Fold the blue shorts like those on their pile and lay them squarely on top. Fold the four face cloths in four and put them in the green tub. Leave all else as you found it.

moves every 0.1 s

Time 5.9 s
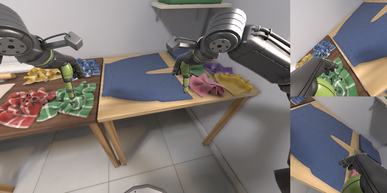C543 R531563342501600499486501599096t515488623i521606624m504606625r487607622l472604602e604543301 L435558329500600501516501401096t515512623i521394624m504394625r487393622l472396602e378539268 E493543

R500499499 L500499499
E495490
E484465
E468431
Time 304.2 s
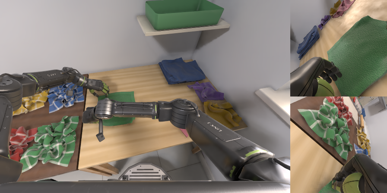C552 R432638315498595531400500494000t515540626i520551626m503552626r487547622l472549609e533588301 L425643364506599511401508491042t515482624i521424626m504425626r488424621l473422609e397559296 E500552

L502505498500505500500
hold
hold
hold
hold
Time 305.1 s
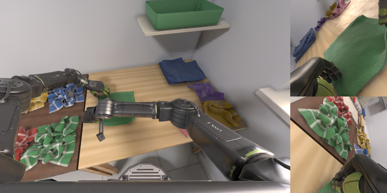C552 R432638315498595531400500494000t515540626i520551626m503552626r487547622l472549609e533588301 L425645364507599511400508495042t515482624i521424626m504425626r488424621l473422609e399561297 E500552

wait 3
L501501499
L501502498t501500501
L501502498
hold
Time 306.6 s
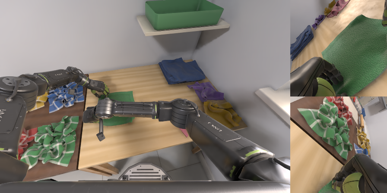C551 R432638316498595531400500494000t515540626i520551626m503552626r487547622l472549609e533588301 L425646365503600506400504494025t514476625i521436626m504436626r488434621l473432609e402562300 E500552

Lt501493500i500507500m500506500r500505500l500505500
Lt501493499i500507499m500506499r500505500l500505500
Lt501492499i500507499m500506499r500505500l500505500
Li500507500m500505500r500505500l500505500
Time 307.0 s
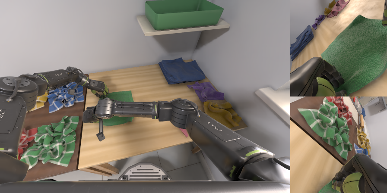C551 R432638316498595531400500494000t515540626i520551626m503552626r487547622l472549609e533588301 L425646365503600506400504494011t515469624i521443625m504443625r488440622l472438609e402562299 E500552

Lt500495500i500505500m500505500r500505500l500505500
Lt500495500i500506500m500505500r500505500l500505500
Lt500494500i500508499m500506500r500505500l500505500
Lt500495499m500506499r500505500l500505500
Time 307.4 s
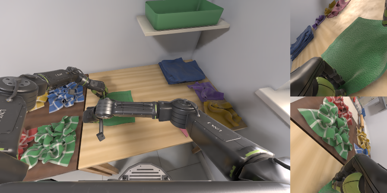C551 R432638316498595531400500494000t515540626i520551626m503552626r487547622l472549609e533588301 L425646365504600506400504494004t515467625i521448626m504447626r488446622l472444609e402562300 E500552

Lt500498499i500506498m500507499r500505500l500506500
Lt501489497i499506498m500503498r500506500l500506500
Lt502478493i498511496m501505497
Lt503468487i498516493m501507495
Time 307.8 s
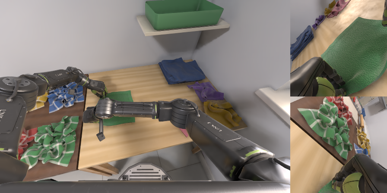C551 R432638316498595531400500494000t515540626i520551626m503552626r487547622l472549609e533588301 L425646365504600506400504494001t515465625i521449626m504450625r488452622l472451609e402562299 E500552

Lt504467485i498518492m501508495
hold
Lt505468486
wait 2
R502494499 L503497498
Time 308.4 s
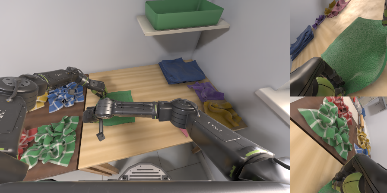C551 R432638316498595531400500494000t515540626i520551626m503552626r487547622l472549609e533588301 L425646365504600506400504494000t515464625i521449626m504450625r488453622l472451609e402562299 E500552

R504489499 L504492498500500501500
R506483499 L505485498500500502500
R507479498 L506480498
R508478498 L507478499500500501500e494489497
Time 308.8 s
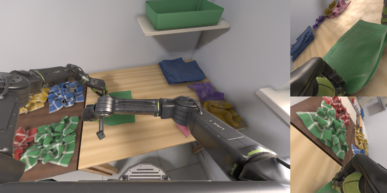C552 R434632315498595531400500494000t515540626i520551626m503552626r487547622l472549609e535586303 L426641364502600506400502494000t515464625i521449626m504450625r488453622l472451609e400557298 E500552

R508477499 L507478499500500502500
R508477500e505482510 L506478499
R508478500e506476512 L506478499499499502500
R509478500e507480510 L507479499499499502500
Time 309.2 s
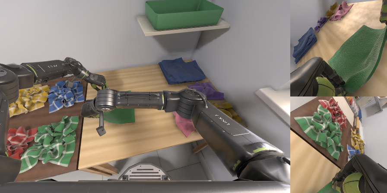C552 R437623316498595531400500494000t515540626i520551626m503552626r487547622l472549609e538579307 L429632364499600505400500494000t515464625i521449626m504450625r488453622l472451609e398550298 E500552

R511478500e508487507 L508479499500499502500
R512478500e509482508 L507479499500499502500e497491497
R511478500e509476509 L507479499500499503500e499492497
R511478501e509478508 L507479499500499503500
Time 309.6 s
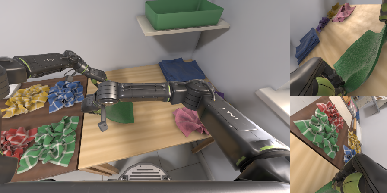C552 R442614316498595531400500494000t515540626i520551626m503552626r487547622l472549609e542571311 L431623364496600505400496492000t515464625i521449626m504450625r488453622l472451609e396545296 E500552

R511479500e508478507 L507479499500499503500
R509478500e508474507 L506479499500499502500
R507478499e505478505 L505479499500499502500
R504478499 L502479498500499502500
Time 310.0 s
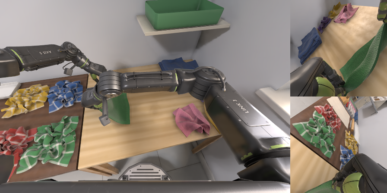C552 R445604317498595531400500494000t515540626i520551626m503552626r487547622l472549609e546561314 L433614365492600505401493490000t515464625i521449626m504450625r488453622l472451609e396538296 E500552

R502478498 L501479498500499502500e497493496
R501479498 L499479497499498502500e496496496
R499478498 L497479497499498502500e498491496
R498478498e496482501 L495478497500498502500i498519491e498489496
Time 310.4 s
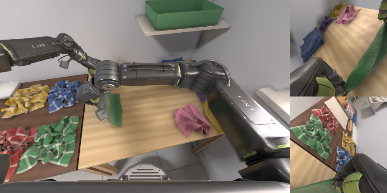C552 R445596316498595531400500494000t515540626i520551626m503552626r487547622l472549609e545556314 L433606364490599504401490488000t514464625i521449626m504450625r488453622l472451609e394534294 E500552

R497477497 L493477497500498502500
R496478496 L491478496500499502500
R496479496 L491479495500499502500m500508496
R496483497e496462498 L492482496i497519492
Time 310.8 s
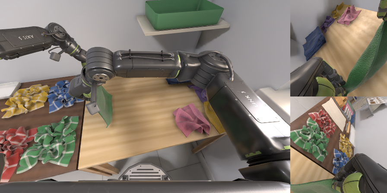C552 R443586315498595531400500494000t515540626i520551626m503552626r487547622l472549609e543549314 L429597363487599504402487486000t515464625i522449626m504450625r488453622l472451609e392529291 E500552

R497487498e499463498 L494486497500499501500
R499492499e498483498 L497492498500499501500t504468485m501508496
hold
hold
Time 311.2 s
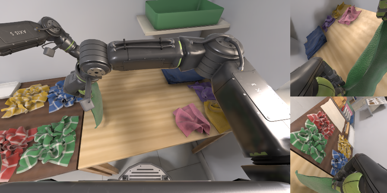C552 R442583315498595531400500494000t515540626i520551626m503552626r487547622l472549609e543538314 L427593362486599503402486485000t514464625i521449626m503451625r488453622l472451609e392528289 E500552

hold
hold
hold
hold
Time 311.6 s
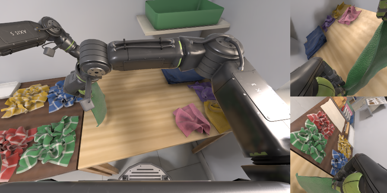C552 R442583315498595531400500494000t515540626i520551626m503552626r487547622l472549609e543538314 L427593362486599503402486485000t514464625i520449626m503451625r488453622l472451609e392528289 E500552

hold
L502498498
hold
hold
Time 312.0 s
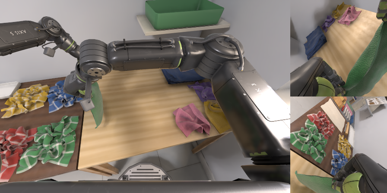C552 R442583315498595531400500494000t515540626i520551626m503552626r487547622l472549609e543538314 L427593362486599503402486485000t514464625i520449626m503451625r488453622l472451609e392528289 E500552

hold
hold
hold
hold
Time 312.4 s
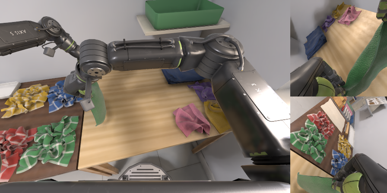C552 R442583315498595531400500494000t515540626i520551626m503552626r487547622l472549609e543538314 L427593362486599503402486485000t514464625i520449626m503451625r488453622l472451609e392528289 E500552

hold
hold
hold
hold
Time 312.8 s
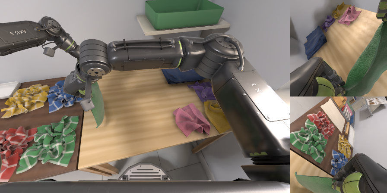C552 R442583315498595531400500494000t515540626i520551626m503552626r487547622l472549609e543538314 L427593362486599503402486485000t514464625i520449626m503451625r488453622l472451609e392528289 E500552

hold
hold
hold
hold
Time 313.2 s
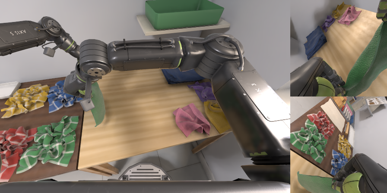C552 R442583315498595531400500494000t515540626i520551626m503552626r487547622l472549609e543538314 L427593362486599503402486485000t514464625i520449626m503451625r488453622l472451609e392528289 E500552

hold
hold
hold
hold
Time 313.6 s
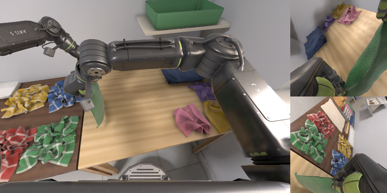C552 R442583315498595531400500494000t515540626i520551626m503552626r487547622l472549609e543538314 L427593362486599503402486485000t514464625i520449626m503451625r488453622l472451609e392528289 E500552

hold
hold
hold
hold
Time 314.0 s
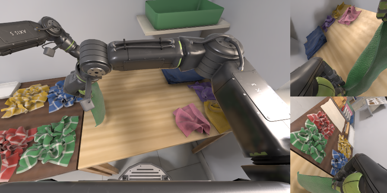C552 R442583315498595531400500494000t515540626i520551626m503552626r487547622l472549609e543538314 L427593362486599503402486485000t514464625i520449626m503451625r488453622l472451609e392528289 E500552

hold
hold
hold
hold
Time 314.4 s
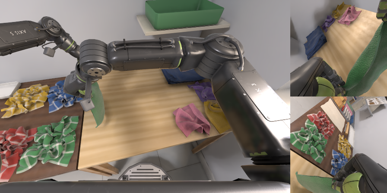C552 R442583315498595531400500494000t515540626i520551626m503552626r487547622l472549609e543538314 L427593362486599503402486485000t514464625i520449626m503451625r488453622l472451609e392528289 E500552

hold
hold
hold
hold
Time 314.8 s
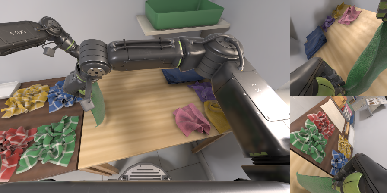C552 R442583315498595531400500494000t515540626i520551626m503552626r487547622l472549609e543538314 L427593362486599503402486485000t514464625i520449626m503451625r488453622l472451609e392528289 E500552

R506500500 L506500500
R511501501 L512501501
R517504503 L518503502500500499500
R521506503 L522505503
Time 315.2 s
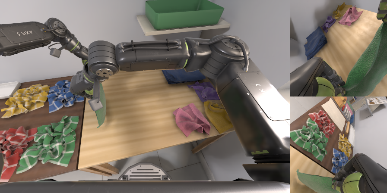C552 R447585316498595531400500494000t515540626i520551626m503552626r487547622l472549609e547539314 L432594363487599503402487485000t514464625i520449626m503451625r488453622l472451609e394528291 E500552

R523507503 L524507504501500499500
R522507503 L524507504501500498500
R521508503 L522508503
R520508503 L521509503500500499500
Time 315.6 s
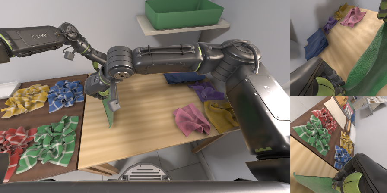C552 R456588318498595531400500494000t515540626i520551626m503552626r487547622l472549609e556542315 L442598366488599504402489485000t514464625i520449626m503451625r488453622l472451609e397530295 E500552

R520509503 L521509503
R520511503 L522510503501500499500
R520512503 L521511503501500498500
R520512503 L520512502
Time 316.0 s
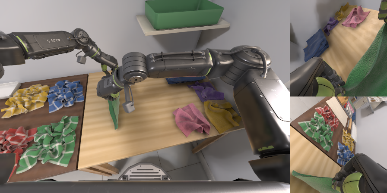C552 R464594320498595531400500494000t515540626i520551626m503552626r487547622l472549609e564546314 L450603368491599504402491485000t514464625i520449626m503451625r488453622l472451609e402532299 E500552

R519513503e519506497 L520513503500500499500
R519514503 L520514503501500499500
R519515503 L519514503501500499500
R518515503 L519515502500500499500
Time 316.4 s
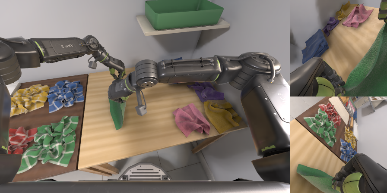C552 R472600322498595531400500494000t515540626i520551626m503552626r487547622l472549609e572549313 L459610370492600504401493485000t514464625i520449626m503451625r488453622l472451609e407536303 E500552

R519515503 L519515502500500498500
R519515502 L519515502
R518515503 L519514503501500499500
R518514503 L520513503501501499500
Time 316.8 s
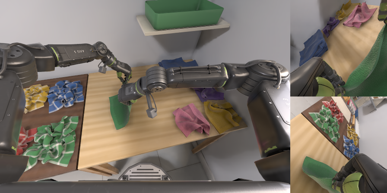C552 R480607324498595531400500494000t515540626i520551626m503552626r487547622l472549609e579553310 L467617371494600504401495485000t514464625i520449626m503451625r488453622l472451609e413542306 E500552

R519514502 L519514503501500499500
R519514503 L519513503501500498500
R518515503 L519513502
R518515503 L519513503
